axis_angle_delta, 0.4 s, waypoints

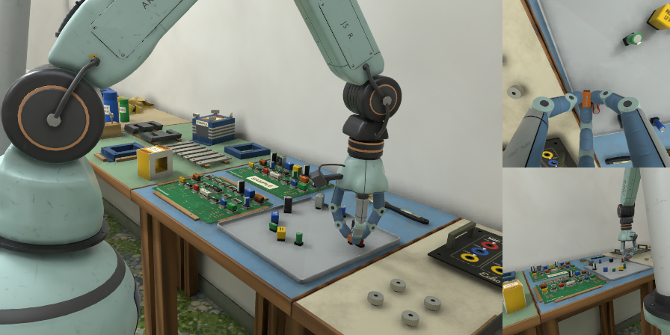R 437 -92 44, 0 0 -100, 60 80 0, 12, tips 0 -13 146, 13 8 146, -13 8 145. Base. Camera -108 -641 411, 48 82 -31, 87 -49 3

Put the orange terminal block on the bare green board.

position: -1.3 5.1 3.3; rotation: 0.00 -0.01 1.00 17.9; gripper: 0.0; thumb: 0.0 0.8 -0.4; index: -1.0 -0.7 -0.5; middle: 0.9 -0.6 -0.5
